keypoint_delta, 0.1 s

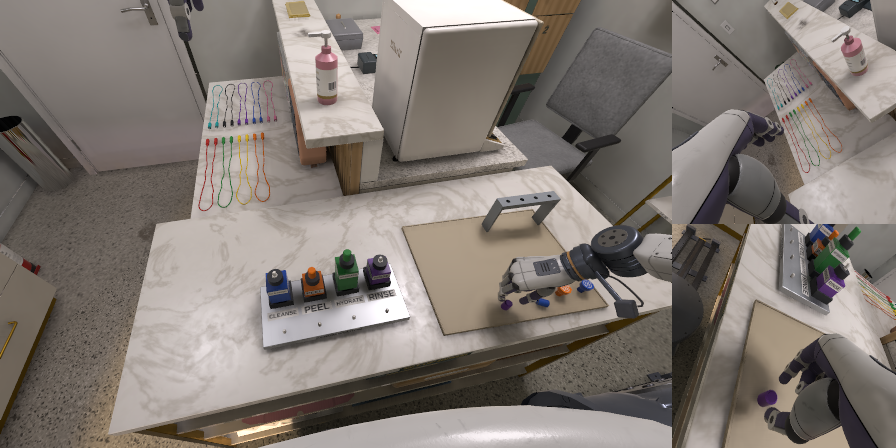R 408 635 298, 1 100 0, -99 1 15, 17, tips 15 24 124, 15 70 126, 6 43 74, -10 40 66, -22 39 59. L -195 128 465, 0 100 0, 20 0 -98, 96, tips 15 12 123, 21 -106 124, 4 -106 125, -13 -107 122, -28 -104 102. Base. Camera 688, 0 77 63, 100 0 0

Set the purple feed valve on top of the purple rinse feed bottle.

R499518500492500501508500499t500505500i500494500m500500500r500500500l501501499 L500500500 B500500500
